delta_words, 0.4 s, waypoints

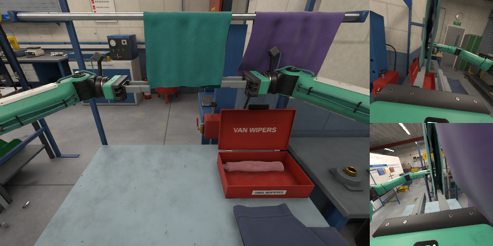R 125 163 537, -100 -1 -2, -2 0 100, 30. L -121 178 537, 100 0 1, 1 1 -100, 30. Base. Head 0 30. Camera 605, 0 51 86, 100 0 0

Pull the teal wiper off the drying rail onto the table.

R left 15 up 1 near 2 tipaway 0 L right 16 up 1 away 2 B500500500
